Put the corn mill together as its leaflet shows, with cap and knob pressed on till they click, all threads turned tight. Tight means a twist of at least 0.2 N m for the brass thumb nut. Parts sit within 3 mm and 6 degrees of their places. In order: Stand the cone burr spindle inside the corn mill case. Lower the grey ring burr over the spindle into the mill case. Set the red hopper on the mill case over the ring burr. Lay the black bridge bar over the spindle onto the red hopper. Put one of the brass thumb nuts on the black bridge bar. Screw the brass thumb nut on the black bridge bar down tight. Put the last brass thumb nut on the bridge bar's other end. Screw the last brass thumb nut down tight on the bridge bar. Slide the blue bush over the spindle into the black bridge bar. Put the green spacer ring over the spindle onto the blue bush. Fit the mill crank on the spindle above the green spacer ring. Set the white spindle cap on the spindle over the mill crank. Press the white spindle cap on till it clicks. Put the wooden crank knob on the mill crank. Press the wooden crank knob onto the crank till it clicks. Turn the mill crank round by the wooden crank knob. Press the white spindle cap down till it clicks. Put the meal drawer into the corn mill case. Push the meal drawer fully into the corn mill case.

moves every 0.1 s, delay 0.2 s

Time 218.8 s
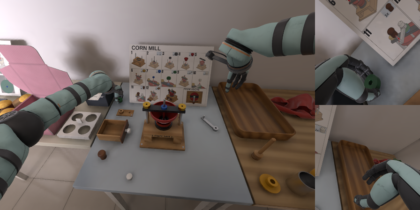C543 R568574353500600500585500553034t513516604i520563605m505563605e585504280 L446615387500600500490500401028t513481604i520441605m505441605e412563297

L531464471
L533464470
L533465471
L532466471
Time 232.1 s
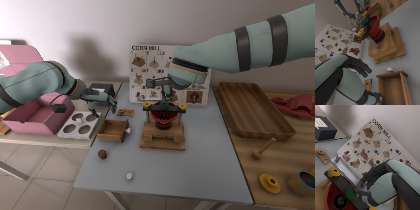C543 R504573337490599503495496600013t512524604i520552605m505548604e574503284 L448589335500600501413500451046t512490605i520432605m506431605e378553272

R501504499
R501504498
R501502498
hold
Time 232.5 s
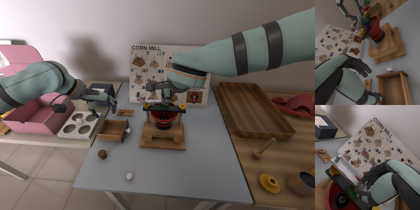C543 R504576337490599503495496600013t512524604i521552605m505548604e574504285 L448589335500600501413500451046t512490605i520432605m506431605e378553272

hold
Rt501514496i498490496m500496498
Rt501506499i499496499m500498500
Rt500499500i500501500m500501500
Rt500499500i500501500m500501500
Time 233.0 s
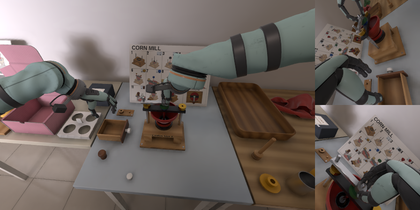C543 R504576337490599503495496600013t512524604i521552605m505548604e574504285 L448589335500600501413500451046t512490605i520432605m506431605e378553272

Rt500498500i500501500m500502500
Rt500498500i500502500m500502500
Rt500495500i500505500m500505500
Rt500491500i499510499m500513500
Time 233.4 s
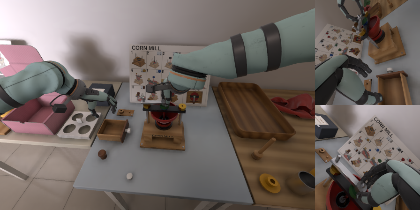C543 R504576337490599503495496600017t512522604i521554605m505550605e574504285 L448589335500600501413500451046t512490605i520432605m506431605e378553272

Rt500494500
Ri499505500
hold
hold
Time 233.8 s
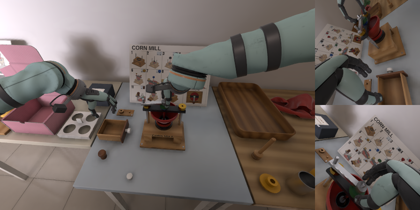C543 R504576337490599503495496600035t512516604i520563605m505562605e574504285 L448589335500600501413500451046t512490605i520432605m506431605e378553272

hold
R501498499
R501496499
R501489499
R500480498
R498475495500496500500
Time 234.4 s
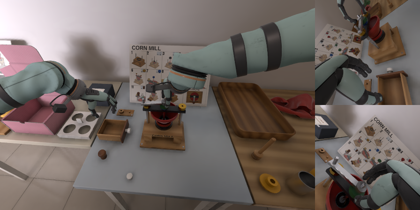C543 R504575337490599503495496600035t512515604i520563605m505563605e574503284 L448589335500600501413500451046t512490605i520432605m506431605e378553272

R495476491500492499500
R490488483500489499500e499493495
R485502474500486499500
R482513470500484498500
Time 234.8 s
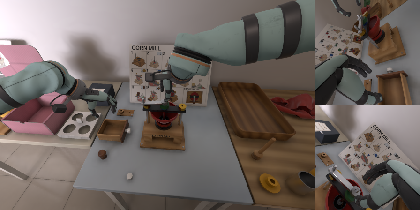C543 R502566335491600503487496599035t512515604i520563605m505563605e575499281 L448589336500600501413500451046t512490605i520432605m506431605e378553272

R481520470499484498500
R482524471499483499500
R482525471500483499500
R483526471500483499500
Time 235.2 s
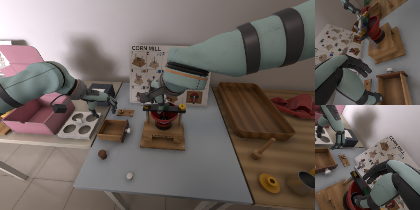C543 R494573322493600500463497593035t512515604i520563605m505563605e572501284 L448589336500600501413500451046t512490605i520432605m506431605e378553273

R483527472500483498500
R483528473500483498500
R484528473500483499500
R485528474500483499500
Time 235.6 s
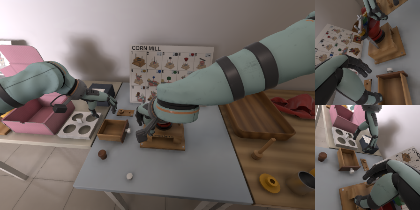C543 R486585310496600499440498580035t512515604i520563605m505563605e566507289 L448589336500600501413500451046t512490605i520432605m506431605e378553273

R485529475500483499500
R485530475501483499500
R485530476501483499500
R488527479501485499500
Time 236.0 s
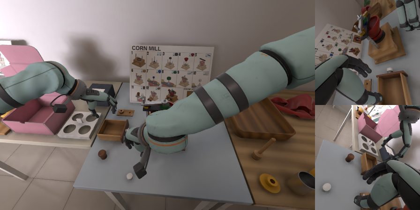C543 R479599299499600499422500562035t512515604i520563605m505563605e558516294 L448589336500600501413500451046t512490605i520432605m506431605e378553273

R492522484500488500500
R496513491500493500500
R500504496
hold
